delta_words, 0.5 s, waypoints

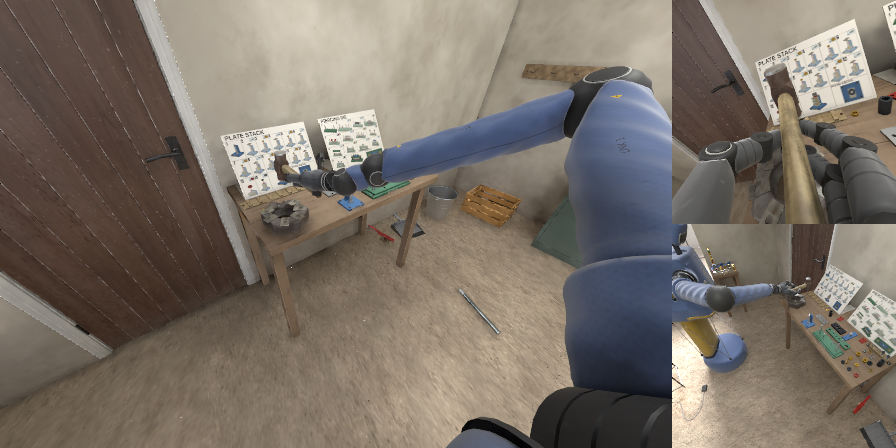R -151 382 746, -67 31 67, 73 42 54, 5, tips 0 -10 173, 15 28 180, -15 6 174. Base. Head -14 38. Camera 1378, 0 62 78, 100 0 0

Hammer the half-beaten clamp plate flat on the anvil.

R right 45 down 34 away 112 cw 4 tipright 1 close 5t500514492i500470489m500492496 B500500500
